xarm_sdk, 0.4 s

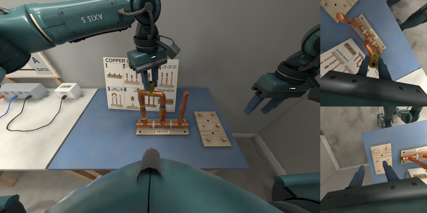R 327 -348 235, -1 2 -100, 2 100 2, 52. L 434 6 278, 0 0 -100, -57 82 -1, 26. Base. Head -4 46. Camera 110 -5 502, 69 -5 -72, -7 -100 0
right.set_servo_cartesian([327.1, -347.6, 235.1, 178.8, -0.8, 179.1])
right.set_gripper_position(399)
left.set_servo_cartesian([434.3, 6.2, 278.1, -179.7, -0.1, -145.1])
left.set_gripper_position(198)
base.move(0.0, 0.0, 0.0)
head.move(-4.0, 46.0)

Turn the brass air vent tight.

right.set_servo_cartesian([327.1, -347.7, 234.9, 178.8, -0.8, 179.1])
left.set_servo_cartesian([434.4, 5.9, 278.0, -179.8, 0.1, -195.9])
left.set_gripper_position(0)
base.move(-0.1, 0.2, 0.0)
